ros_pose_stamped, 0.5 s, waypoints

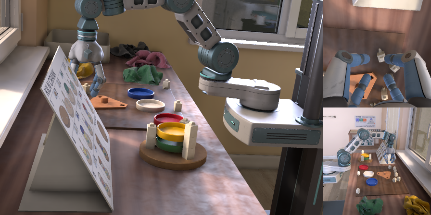R 673 83 101, -1 0 -100, 75 -66 -1, 52, tips 0 -35 157, 35 0 157, 0 35 157, -35 0 157. Camera 650 1476 509, -15 -94 -31, -99 13 9
pose: {position: {x: 0.6726, y: 0.0829, z: 0.1012}, orientation: {x: -0.911, y: -0.412, z: 0.002, w: 0.003}}
gripper: {position: 0.0517}
thumb: {thumb_x: 0.0000, thumb_y: -0.0354, thumb_z: 0.1573}
index: {index_x: 0.0351, index_y: 0.0000, index_z: 0.1571}
middle: {middle_x: 0.0000, middle_y: 0.0354, middle_z: 0.1571}
ring: {ring_x: -0.0350, ring_y: 0.0000, ring_z: 0.1575}

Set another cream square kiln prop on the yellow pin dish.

pose: {position: {x: 0.7317, y: 0.0527, z: 0.0768}, orientation: {x: -0.904, y: -0.428, z: -0.001, w: 0.001}}
gripper: {position: 0.0519}
index: {index_x: 0.0358, index_y: 0.0000, index_z: 0.1572}
middle: {middle_x: 0.0000, middle_y: 0.0355, middle_z: 0.1570}
ring: {ring_x: -0.0358, ring_y: 0.0000, ring_z: 0.1576}
